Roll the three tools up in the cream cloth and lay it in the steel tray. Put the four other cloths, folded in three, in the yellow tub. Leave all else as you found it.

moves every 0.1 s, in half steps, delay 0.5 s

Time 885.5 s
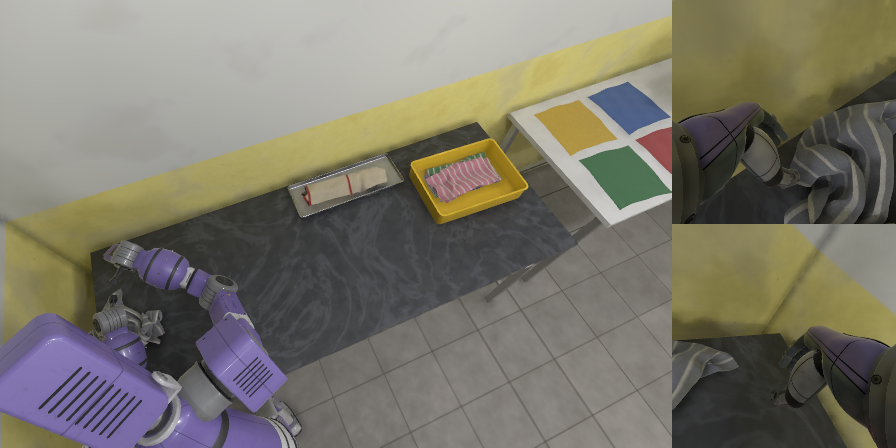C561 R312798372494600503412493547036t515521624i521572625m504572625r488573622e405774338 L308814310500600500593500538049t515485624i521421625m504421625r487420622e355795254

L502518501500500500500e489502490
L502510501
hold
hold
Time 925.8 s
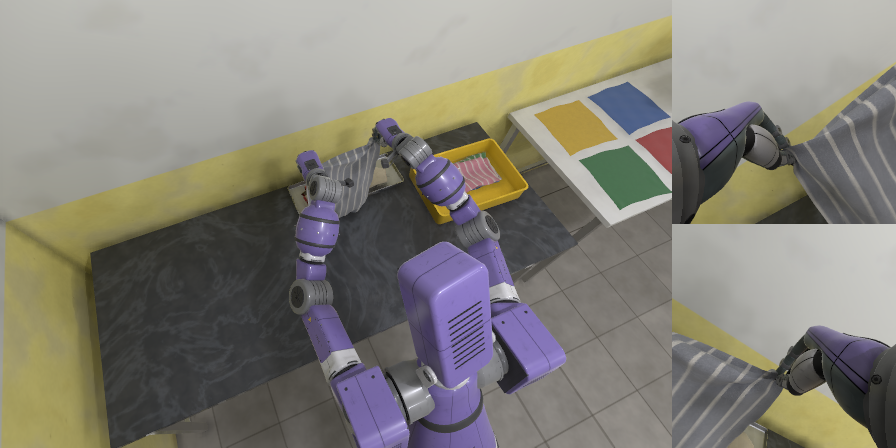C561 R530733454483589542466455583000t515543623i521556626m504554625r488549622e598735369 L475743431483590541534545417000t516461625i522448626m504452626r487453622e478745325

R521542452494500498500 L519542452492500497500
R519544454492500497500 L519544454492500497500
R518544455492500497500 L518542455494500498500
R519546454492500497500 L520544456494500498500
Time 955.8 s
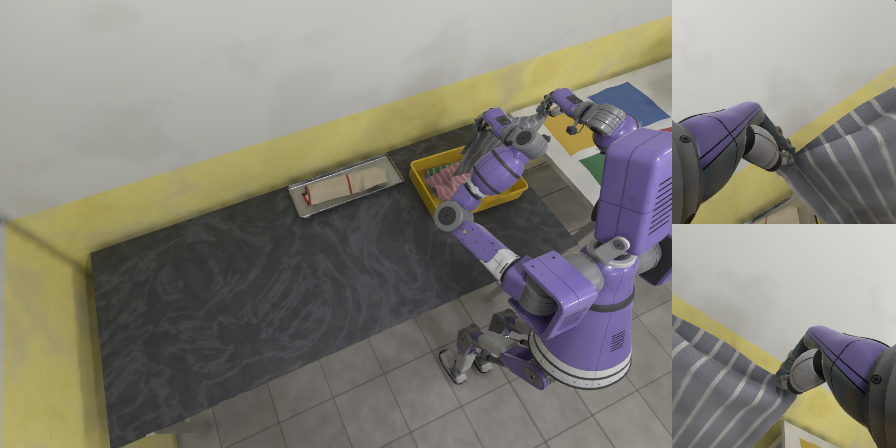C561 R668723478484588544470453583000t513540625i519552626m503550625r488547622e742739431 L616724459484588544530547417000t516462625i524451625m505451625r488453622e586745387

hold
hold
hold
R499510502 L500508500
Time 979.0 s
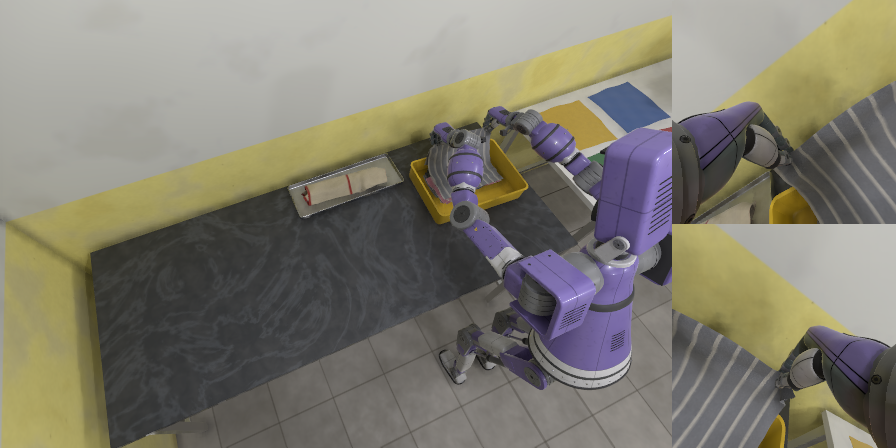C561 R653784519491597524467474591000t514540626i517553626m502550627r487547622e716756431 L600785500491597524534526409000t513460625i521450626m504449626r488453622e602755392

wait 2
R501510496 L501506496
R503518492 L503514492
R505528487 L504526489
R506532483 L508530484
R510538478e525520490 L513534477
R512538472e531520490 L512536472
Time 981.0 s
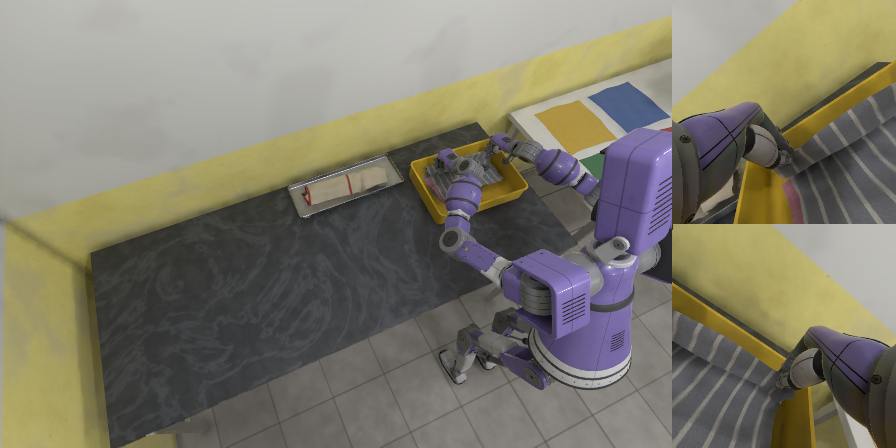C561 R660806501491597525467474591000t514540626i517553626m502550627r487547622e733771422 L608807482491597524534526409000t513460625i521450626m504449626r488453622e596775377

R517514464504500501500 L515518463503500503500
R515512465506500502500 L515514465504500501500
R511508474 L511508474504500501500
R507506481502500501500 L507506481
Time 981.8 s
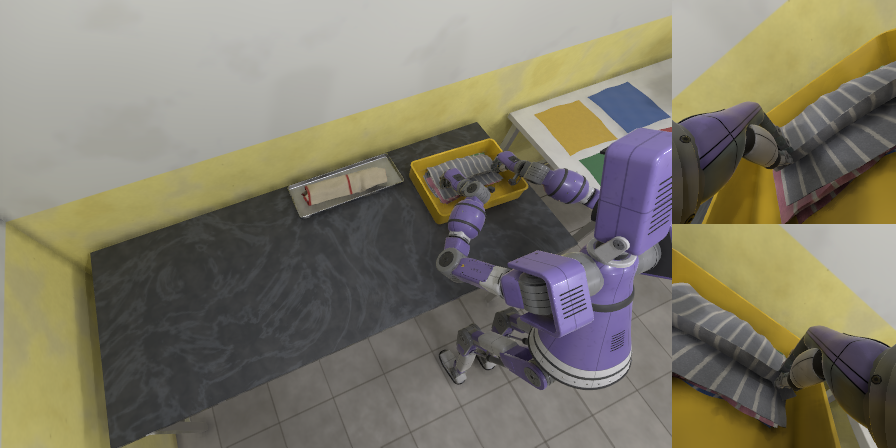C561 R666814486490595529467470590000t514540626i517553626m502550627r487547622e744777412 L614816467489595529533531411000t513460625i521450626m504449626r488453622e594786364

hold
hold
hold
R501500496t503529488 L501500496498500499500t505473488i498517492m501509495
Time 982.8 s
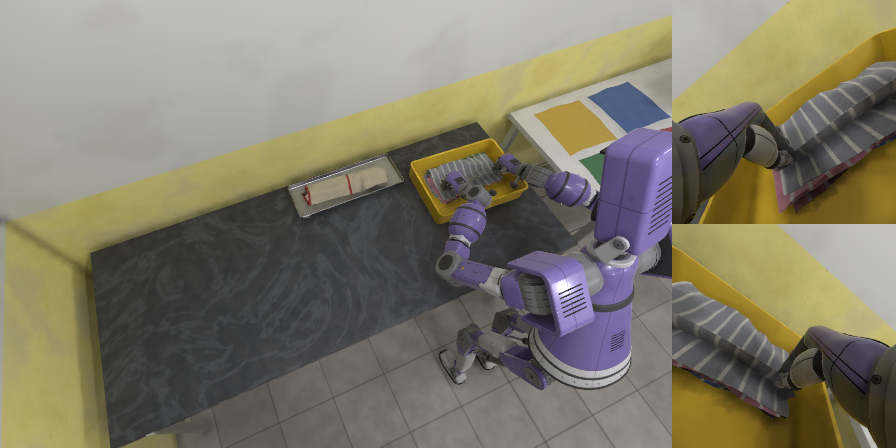C561 R667815484490595528467470589000t515540626i519554626m503550627r487548622e746778411 L614816465489595528533530411000t513460625i522449626m504449626r488452622e594787362

R503500491496500499500t500499500m500503500 L505500491496500499500t500501500i500499500
R502498494 Lm500501500
L501498498
R500500500
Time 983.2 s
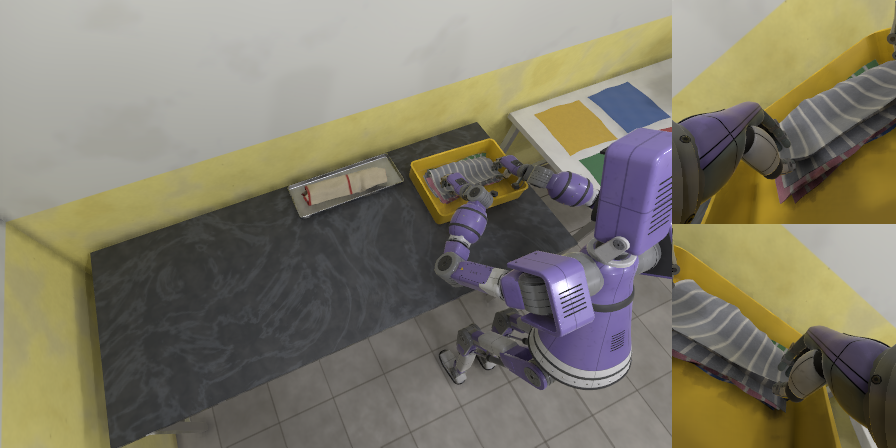C561 R668814482491596526467472590028t515525625i521570626m504566625r487569622e747776411 L615816463490596526533527410029t515475624i521432626m504431625r488433622e593787362

L500500500
hold
hold
hold
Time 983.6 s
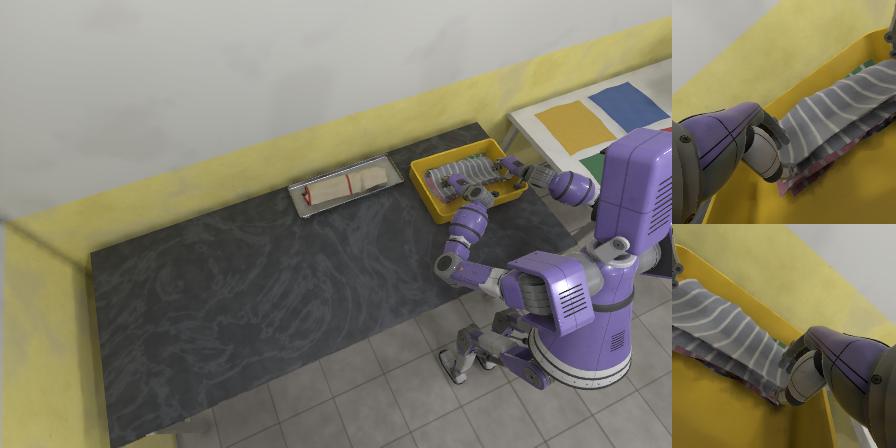C561 R668814481491597524467474591031t515524625i521570625m504569625r487569622e748776411 L616816462491597524533526409030t515476624i521431625m504431625r488430622e593787362

hold
R502484494498500499500t500498500i500501500m500502500r500502500 L502484494498500499500t500502500i500498500m500498500r500498500
R504466489 L504466489
R505450487498500499500 L505452485498500499500
R505446485 L506446483
R505442485 L504440484
R505446487 L501444485498500499500
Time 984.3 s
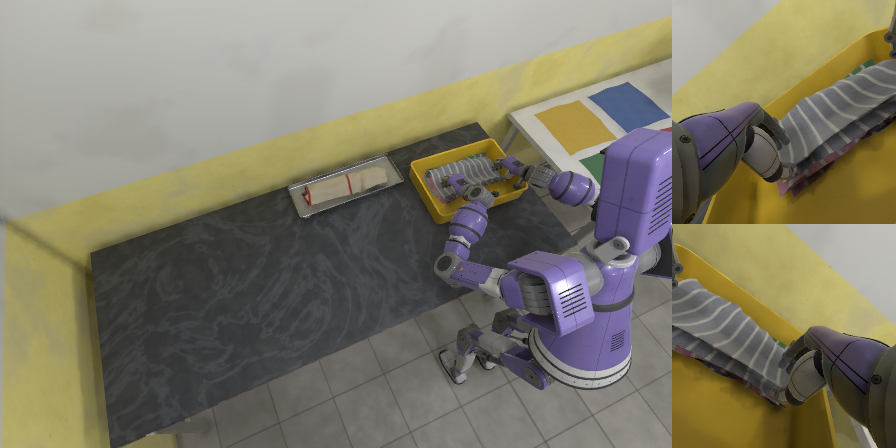C561 R668813480491597524467475591031t515524625i521570625m504570625r487570622e748776411 L616815461491597524533525409031t515476624i521430626m504431625r488430622e593787362

R505454491 L498454489e488484510
R502466494 L499466491
R501482498 L499482496
hold
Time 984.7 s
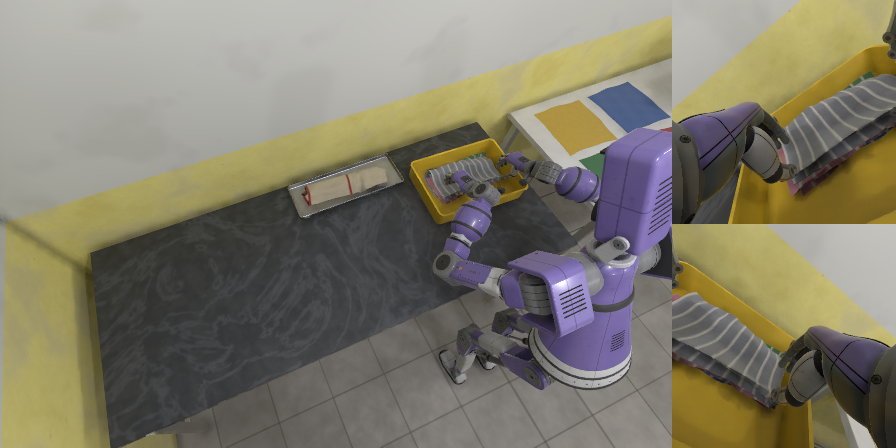C561 R669802477492597523466475591034t515522625i521571625m504571625r487571622e750772413 L617803458492597523533525409034t515478624i521429626m504429625r487428622e591785363

L500498500
hold
hold
hold
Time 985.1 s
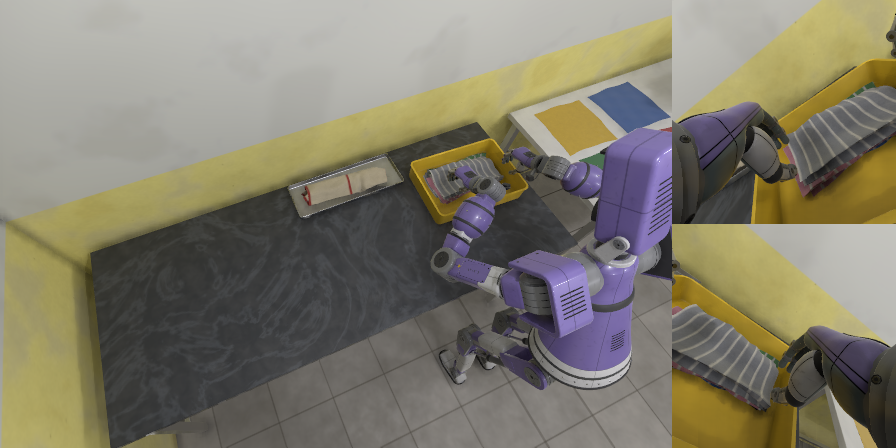C561 R670794475492597523466475591034t515522625i521571625m504571625r487571622e751770414 L617796456492597523533524409034t515478624i521429626m504429625r487428622e589783364

R503492492t500495500i500506500m500505500r500506500 L498492493t500505500i500495500m500494500r500495500
R505482485t500489500i500511500m500511500r500511500 L496482482t500511500i500489500m500489500r500489500
R508472477t500485500i500515500m500515500r500514500e516482504 L493470472500498500500t500515500i500485500m500485500r500486500
R509464469500498500500t500483500i499517500m500517500r500516500e518480504 L494464464t500517500i500483500m500483500r500484500
R512458466t500482500i499517500m500517500r500517500e516482502 L493458459500498500500t500518500i500483500m500483500r500483499
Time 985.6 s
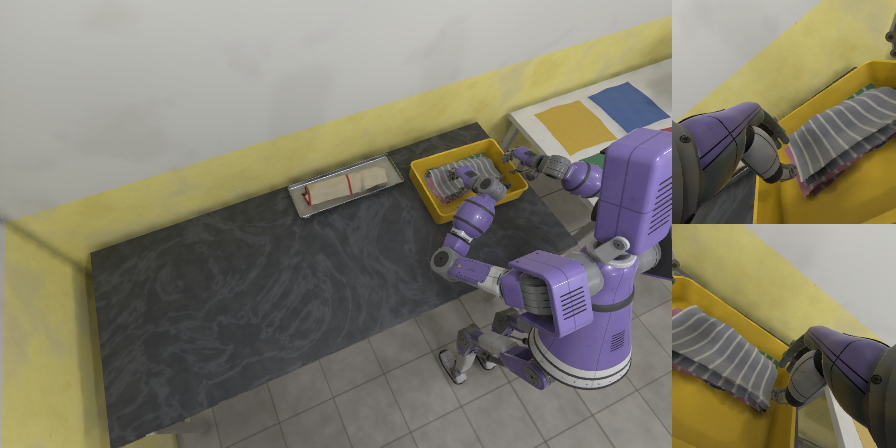C561 R670794476492597523466476591034t515522625i521571625m504571625r487571622e751770414 L617796456492597522533524409034t515478624i521429626m504429625r487428622e589783364

R513456464498498499500t500482499i500514500m500517500r500517500e516482502 L492454457t501517499i500486500m500483500r500485499
R513454464t500487498i500509500m500513500r500514499 L490452456500498500500t501513498i500491499m500487500r500487500
R513456464498498499500i500506499 L491454454i500493499r500491500
R513454464i500504499 L491454454500498500500
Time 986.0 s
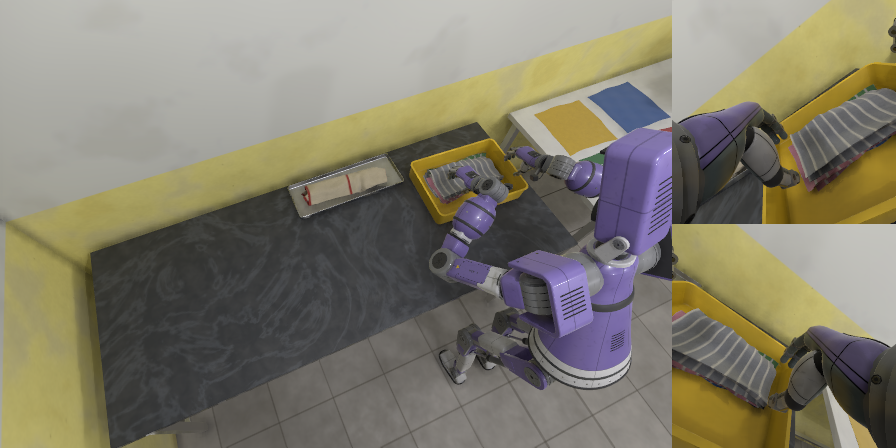C561 R671789471492597523466475591065t515507625i521587625m504587625r487587622e754767414 L616790450492597523534524409065t515493625i521413626m504413625r487413622e587782363

R513454462500498500500 L491454454r500499500
R510460465 L491458459
R510466472 L493462466498498499500e487482506
R507474479 L494472475
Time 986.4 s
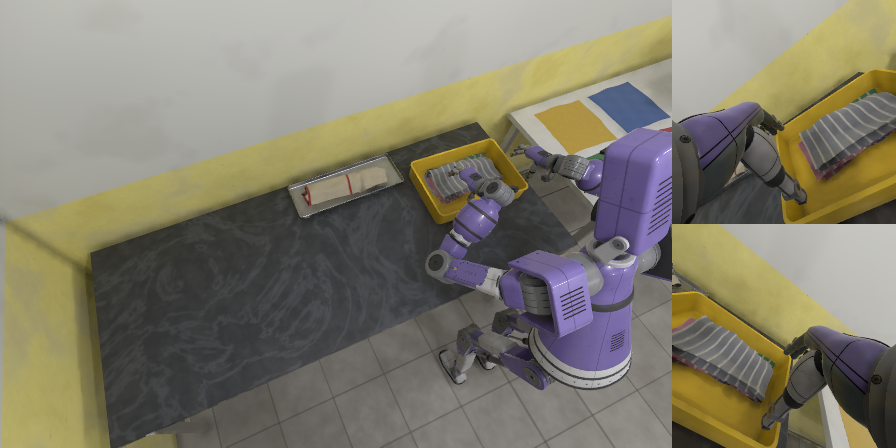C561 R674779463491597523465476590096t515489623i521604625m504605626r487606621e757763415 L614780441492597523535525410096t515511623i521398625m504395625r487394622e583781361

R505482485 L498482482
R503490492498498499500 L499490491
R501496498 L499496497
hold
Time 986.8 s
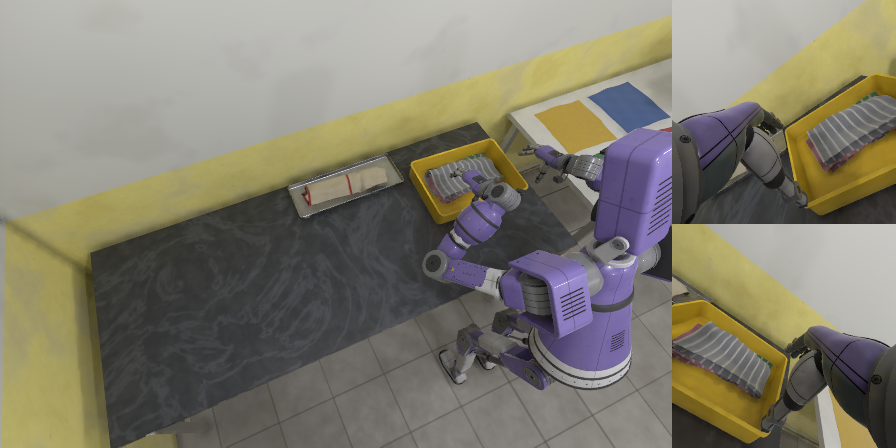C561 R677771456491597523464476590096t515488623i521606624m504606626r487607621e760759415 L612771432492597523536525410096t515512623i521394624m504394625r487393622e580778362

hold
hold
hold
hold
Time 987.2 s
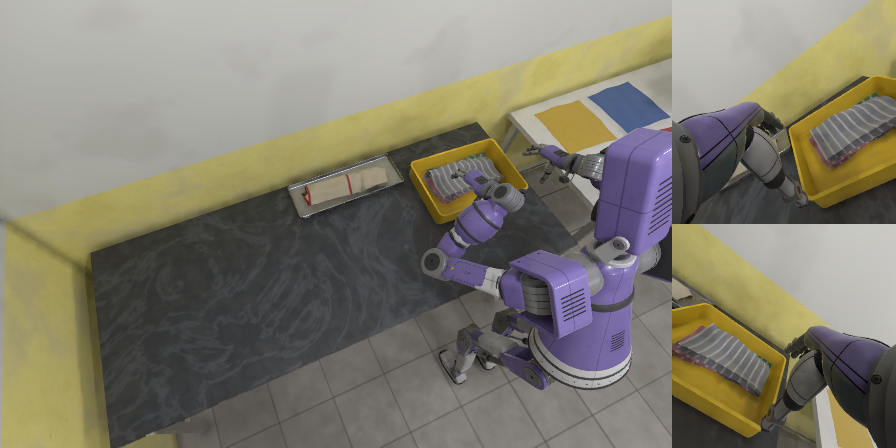C561 R677768454491597522463476590096t515488623i521606624m504606626r487607621e760758416 L611768430492597523536524410096t516512623i521394624m504394625r487393622e580777362

hold
hold
hold
hold
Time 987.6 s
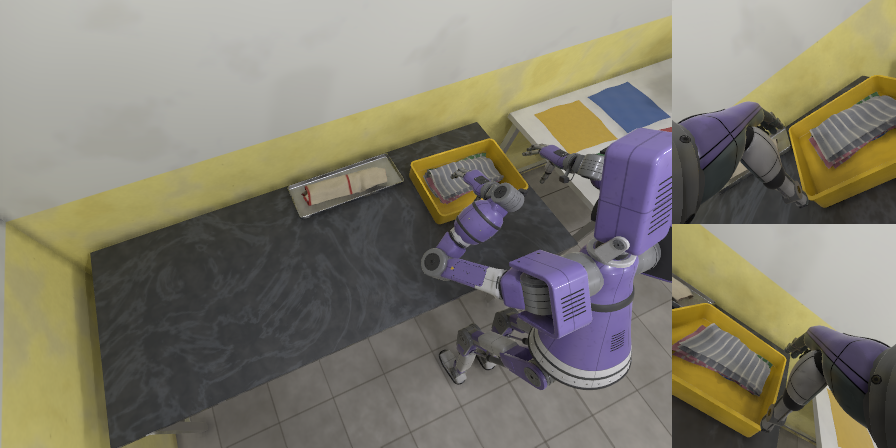C561 R677768454491597522463476590096t515488623i521606624m504606626r487607621e760758415 L611768430491597523536524410096t516512623i521394624m504394625r487393622e580777362

hold
hold
hold
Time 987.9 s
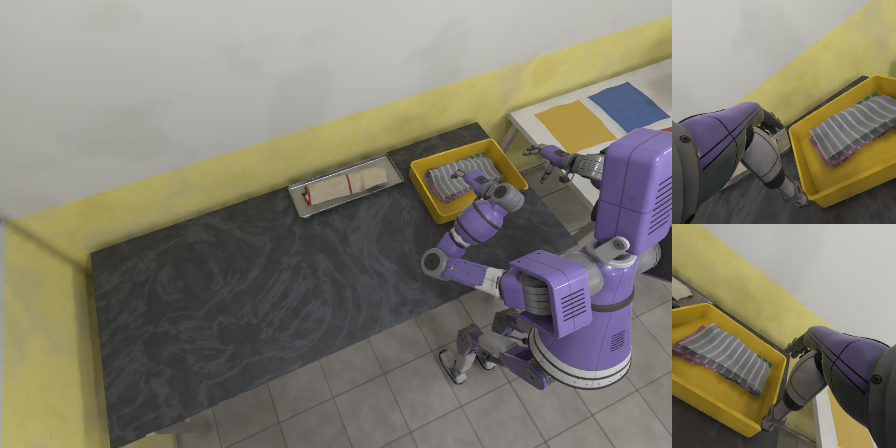C561 R677768454491597522463476590096t515488623i521606624m504606626r487607621e760758415 L611768430491597523536524410096t516512623i521394624m504394625r487393622e580777362

hold
hold
hold
hold
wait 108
done
